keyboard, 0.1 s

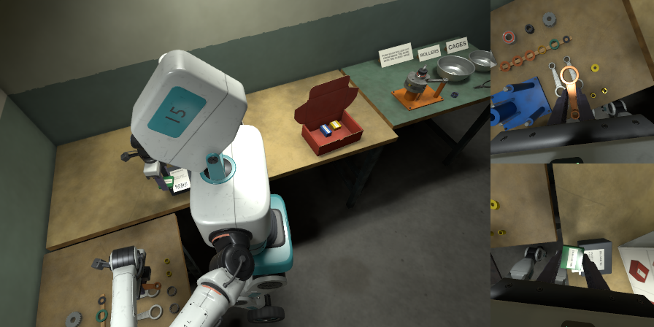R -394 944 630, 0 100 1, -6 -1 100, 50. L -405 943 227, -20 98 -1, -6 0 100, 21. Base. Camera 1895, -6 80 60, 100 7 0

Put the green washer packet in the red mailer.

R> x5 L> x4 B -7 0 -0.4
